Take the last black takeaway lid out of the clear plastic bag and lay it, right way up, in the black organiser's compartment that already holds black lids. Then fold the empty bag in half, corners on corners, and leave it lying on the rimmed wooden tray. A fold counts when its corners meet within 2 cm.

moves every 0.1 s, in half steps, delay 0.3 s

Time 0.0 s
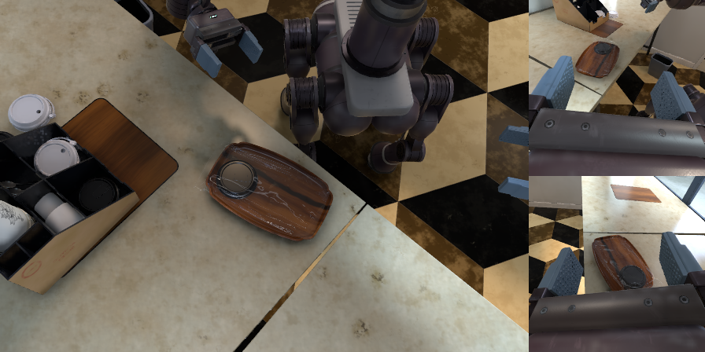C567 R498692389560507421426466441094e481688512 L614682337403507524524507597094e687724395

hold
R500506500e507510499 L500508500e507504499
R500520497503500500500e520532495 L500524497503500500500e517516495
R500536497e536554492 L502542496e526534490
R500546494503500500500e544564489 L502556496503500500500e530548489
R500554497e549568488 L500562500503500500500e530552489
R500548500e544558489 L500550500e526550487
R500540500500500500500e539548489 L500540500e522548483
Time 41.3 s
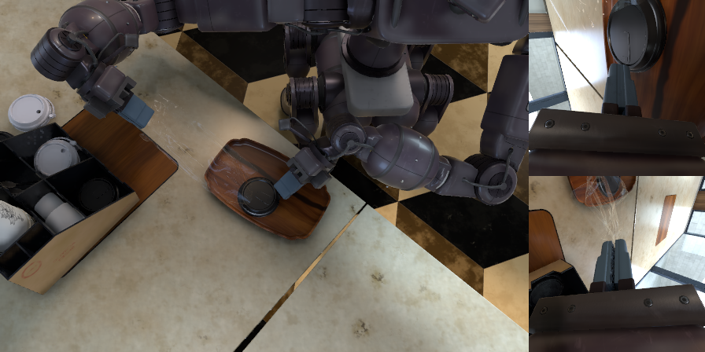C567 R457699361574559468554419477002e455717443 L522737340434556450544583535000e636736350

hold
hold
hold
hold
hold
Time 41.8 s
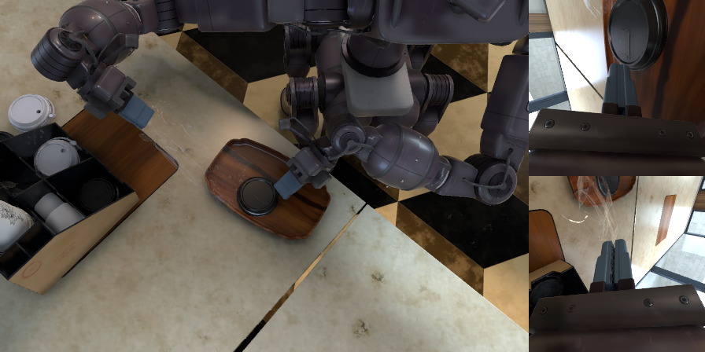C567 R457699361574559468554419476002e455717443 L522737340434556450544583535000e636736350

hold
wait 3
L524494497499516501500
L548488494498530504500
R503498500 L561484490500536506500e592480465
L557484491501538504500
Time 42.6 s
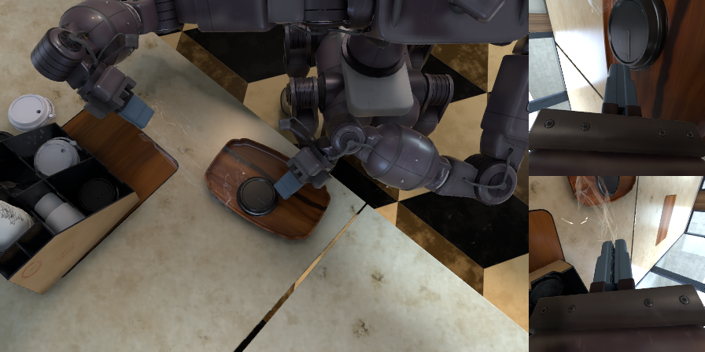C567 R457699361574559468554419477002e455717443 L522737340433556451544583534000e636736350

L556484490500538503500
R500500500 L559484490498538504500
L560484491500538506500
L560484491501538504500
L559484490501538504500
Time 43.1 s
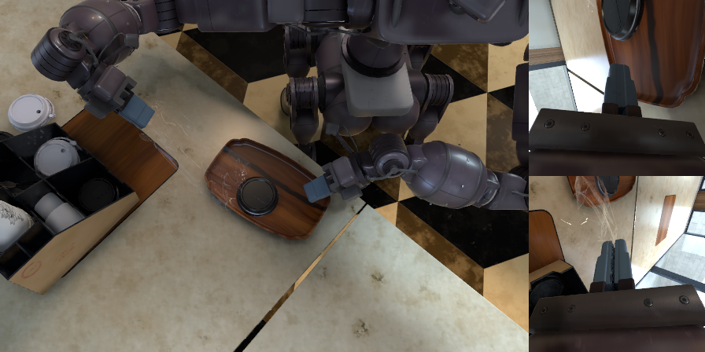C567 R457699361574559468554419477002e455717443 L537733337419553475550585517000e658731343

L559484490500536506500
L560486489498536504500
L559484487500536503500
L559484487500536503500
L556486490498534504500
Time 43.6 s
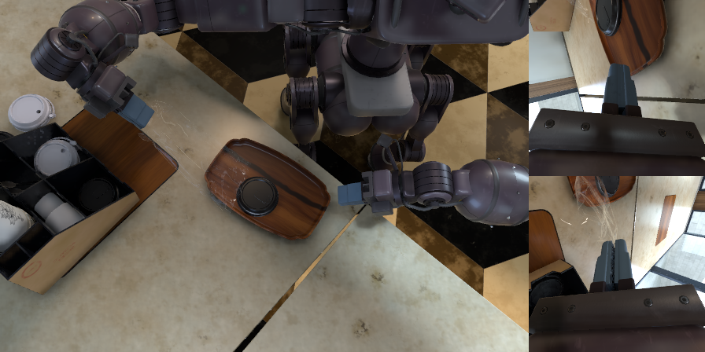C567 R457699361574559468554419477002e455717443 L555729335413549508549587497000e682714337

L536490495500522503500
R500500500 L513496499501510501500
hold
hold
R491530535503510503500e515504552
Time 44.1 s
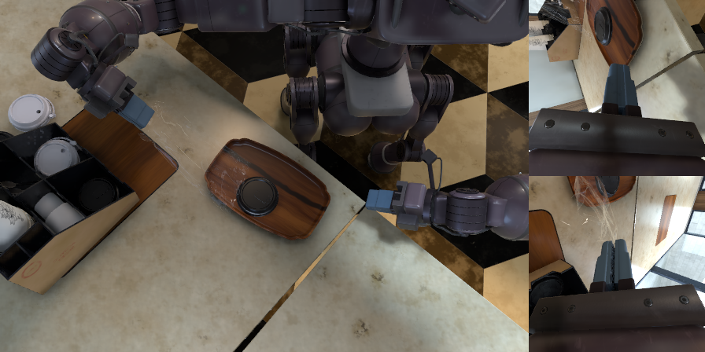C567 R457699361574559468554419476002e455717443 L566726333416547528545588486000e690714339

R481558571504518507500e531504599
R476568590504520507500e545520605
R475568585504520507500e551530589 L500498500
R475574582505522509500e556530582
R478570582505522509500
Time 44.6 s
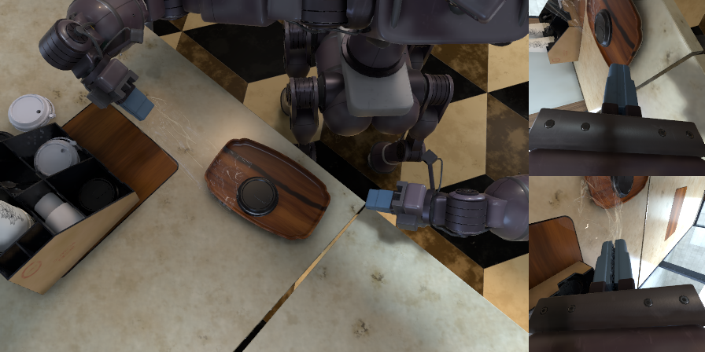C567 R455707371569562463554421470002e458718453 L566726334416547529545588486000e689714339

R482570576505518509500
R486570562505514506500
R490570552504512504500
R494568546503510503500
R494562529501506501500
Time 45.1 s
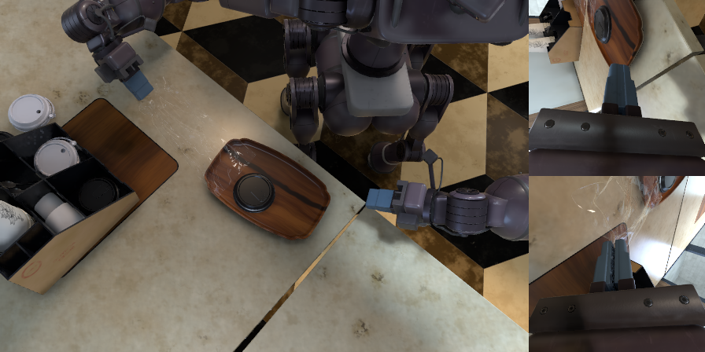C567 R449728394556568453552427456002e476727477 L566726333416547529545588486000e689714339

R495548513501502501500
R498526504
L500500500
hold
hold
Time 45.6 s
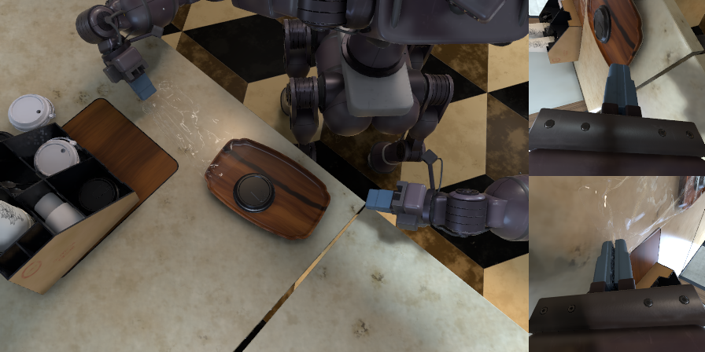C567 R448742400553570452551428453002e483732481 L566726333416547529545588486000e689714339

hold
R500500500
hold
hold
R499500501500500500526
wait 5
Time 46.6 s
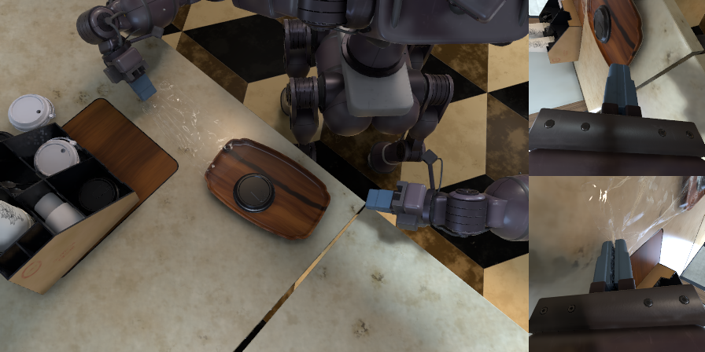C567 R448742401553570452551428453002e483732481 L566726333416547529545588486000e689714339

hold
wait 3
R493494507
R478482517501500501500
R475458520505500506500
R482432513509500510500
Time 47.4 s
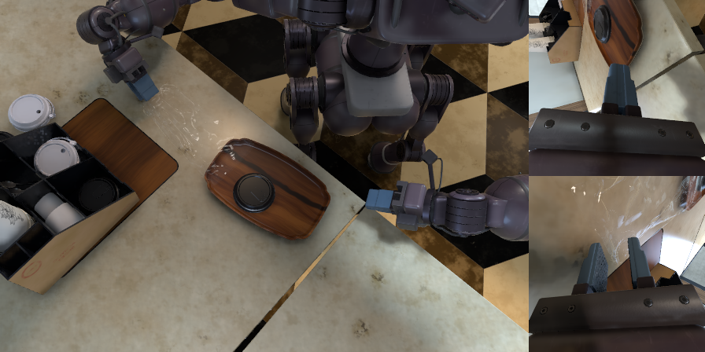C567 R448742401553570452551428453028e483732481 L566726333416547529545588486000e689714339

R497422500514504512540e474432519
R512434486515512508540
R524456478513522502540
R527478473510530496540
R528492472509534492540
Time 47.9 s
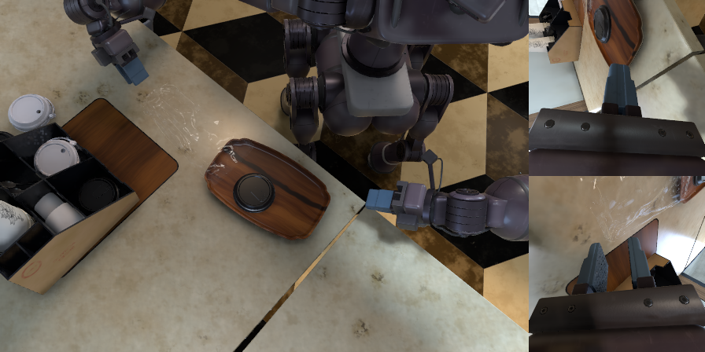C567 R443729404547576456555435448028e478721484 L566726333416547529545588486000e689714339

R530498470510536491540
R530500470510536491534
R531500469509536492500
R533500470509536492500
R533500470510536491500
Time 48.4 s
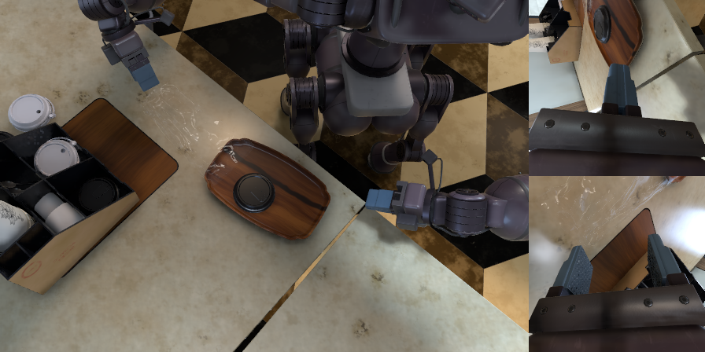C567 R450723397538580454536441428075e477716486 L566726334416547529545588486000e689714339

R533500470509534489500
R530500470508534490500
R531500472509536492500
R533500470510536491500
R533500470510534491500
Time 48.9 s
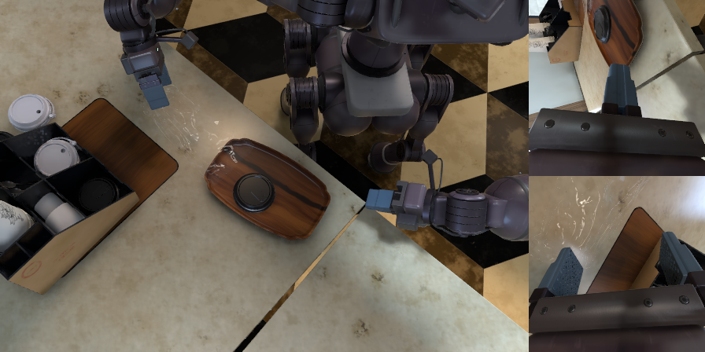C567 R460723388527582450501448414094e476713487 L566726333416547529545588486000e689714339

R531500472509534492500
R531500472509536492500
R531502472510536491500
R531502472510536491500
R532502473510536491500
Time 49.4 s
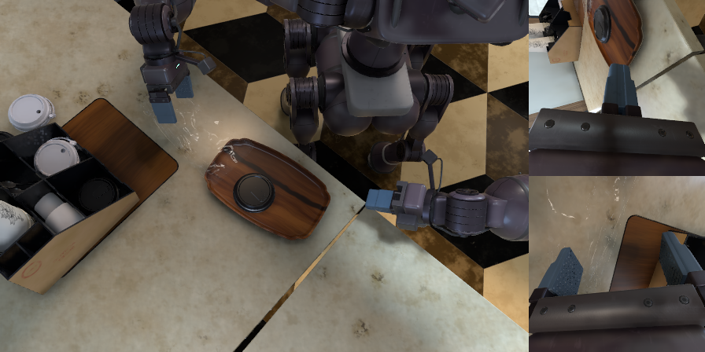C567 R467723381518585451472457414094e473709485 L566726333416547529545588486000e689714339

R532500473510534491500
R531500472510534491500
R533502470510536491500
R534502472510536491500
R532500473510536491500
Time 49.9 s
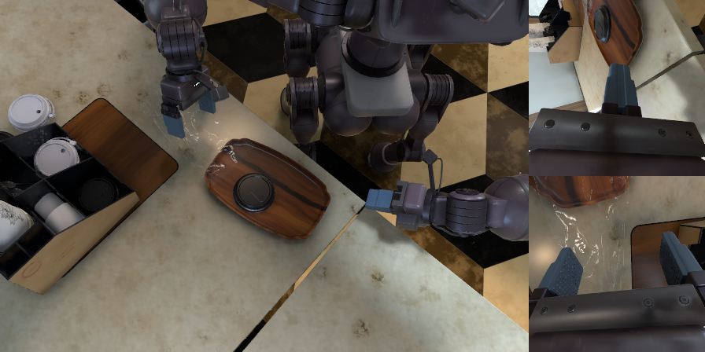C567 R475723373509589456442468425094e465704477 L566726334416547529545588486000e689714339

R532500473510536491500
R531500472512534492500
R532502473512534492500
R532502473510536491500
R532502473510536491500
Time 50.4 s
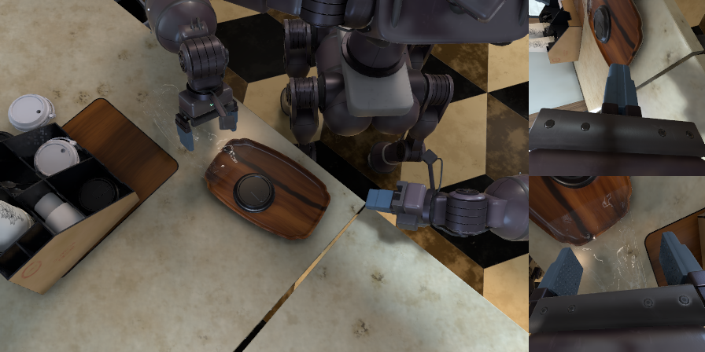C567 R484723365502593463418481447094e456699463 L566726334416547529545588486000e689714339

R531502475510536491500
R529504476510536491500
R528506477512536492500
R528510477512536492500
R531514477510532491500e494470437
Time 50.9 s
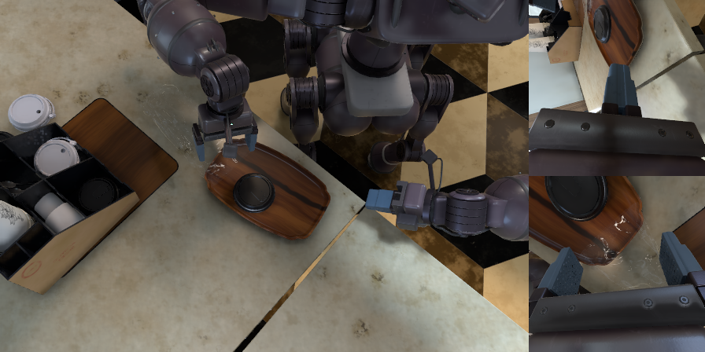C567 R493724358499596472403492476094e449693444 L566726333416547529545588486000e689714339

R535522473509528492500e496464433
R541542471506518495500
R547570468503508497500
R537566475
R517534489
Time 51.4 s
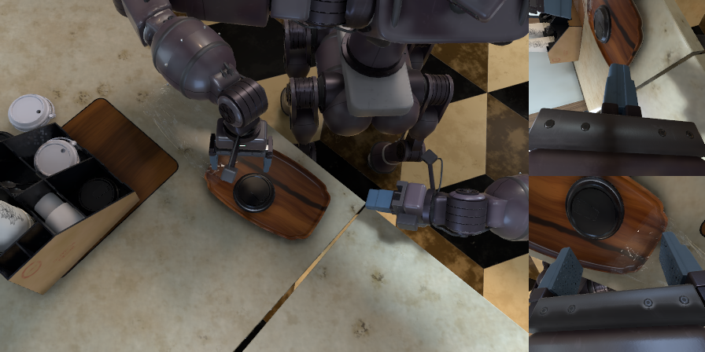C567 R502728350499598483400500508094e447683422 L566726334416547529545588486000e689714340

hold
hold
hold
R499514493
R496524490
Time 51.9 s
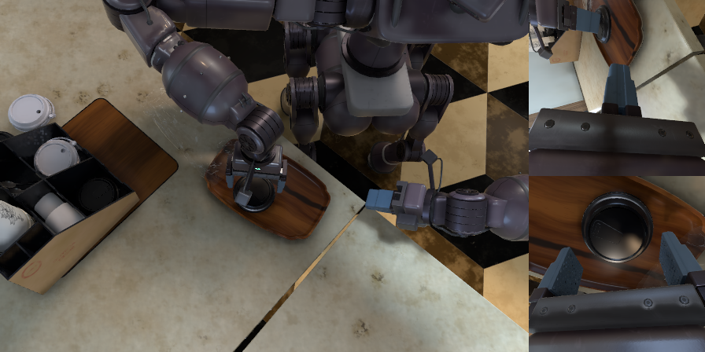C567 R508739346499599483401500510094e448679413 L566726334416547529545588486000e689714340

R496528490
R496526493
R499522496
R500520500
R500512500
